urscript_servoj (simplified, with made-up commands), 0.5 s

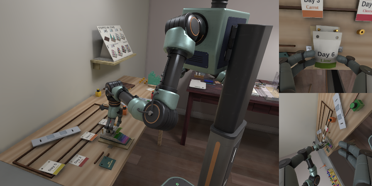R joints -29 12 139 60 -73 130, 331 -74 251, 35 79 -50, -30 -41 -86, 67, tips 0 -43 142, 12 41 143, -12 41 143. L joints -17 29 114 28 -93 125, 330 342 67, 1 -1 -100, 39 -92 1, 49, tips 0 35 132, 12 -31 131, -12 -32 131. Torso joints 833. Base. Camera -298 846 615, 63 -68 -39, -72 -69 5
right: servoj([-0.5121, 0.2181, 2.4238, 1.0552, -1.2664, 2.2759])
right: rq_move(120)
right: set_thumb([0.000, -0.043, 0.142])
right: set_index([0.012, 0.041, 0.143])
right: set_middle([-0.012, 0.041, 0.143])
left: servoj([-0.3024, 0.5087, 1.9904, 0.4950, -1.6296, 2.1735])
left: rq_move(156)
left: set_thumb([0.000, 0.035, 0.132])
left: set_index([0.012, -0.031, 0.131])
left: set_middle([-0.012, -0.032, 0.131])
set_torso([0.833])
set_base([0.000, 0.000, 0.0000])

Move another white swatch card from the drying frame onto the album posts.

right: servoj([-0.5100, 0.2168, 2.4225, 1.0546, -1.2682, 2.2761])
right: set_thumb([0.000, -0.043, 0.141])
left: servoj([-0.2458, 0.4960, 1.9345, 0.5079, -1.6616, 2.1369])
left: rq_move(163)
left: set_thumb([0.000, 0.033, 0.132])
left: set_middle([-0.012, -0.030, 0.130])
